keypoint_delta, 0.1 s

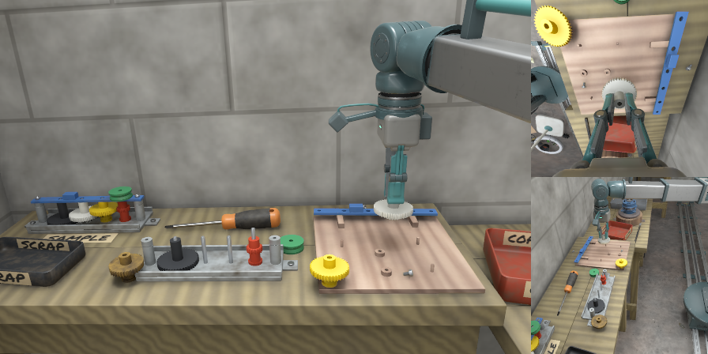R 196 279 655, 0 100 1, 7 -1 100, 16. Base. Camera 381, -2 35 94, 100 5 0

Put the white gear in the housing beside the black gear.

R444482495500500506499500494 B500500500
